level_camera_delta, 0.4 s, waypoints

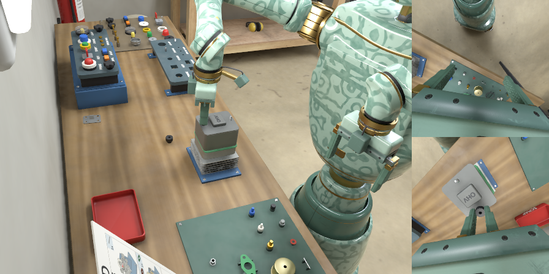R 32 565 745, 0 100 1, -7 1 -100, 19. L 360 542 554, -1 100 1, 59 1 -81, 110. Base. Camera 740, 4 65 76, 100 -6 0

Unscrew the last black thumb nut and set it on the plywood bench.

R499499500500417499481 L500500500
